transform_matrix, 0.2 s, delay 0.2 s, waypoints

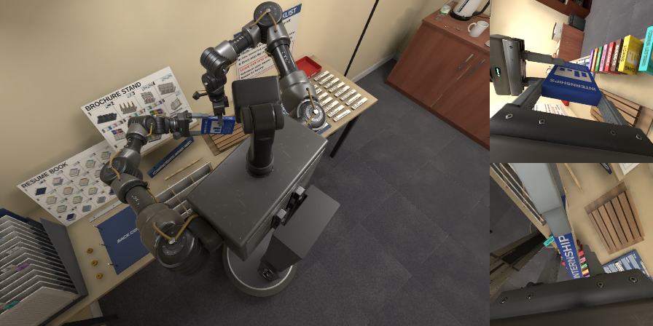R 439 -208 378, -7 9 -99, 79 -60 -11, 43. L 485 -148 364, -53 -79 -30, 10 29 -95, 95. Base. Camera -107 215 1184, 34 -35 -87, -76 -65 -3
right matrix: 0.606 0.793 -0.066 0.439 0.795 -0.600 0.089 -0.208 0.030 -0.106 -0.994 0.378; gripper: 0.043
left matrix: -0.840 0.099 -0.533 0.485 0.537 0.288 -0.793 -0.148 0.075 -0.952 -0.295 0.364; gripper: 0.095
base: 0.000 0.000 0.000

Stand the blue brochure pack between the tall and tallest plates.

right matrix: 0.607 0.792 -0.066 0.417 0.794 -0.601 0.088 -0.227 0.030 -0.106 -0.994 0.418; gripper: 0.044
left matrix: -0.862 0.144 -0.485 0.487 0.502 0.370 -0.782 -0.120 0.067 -0.918 -0.391 0.364; gripper: 0.085
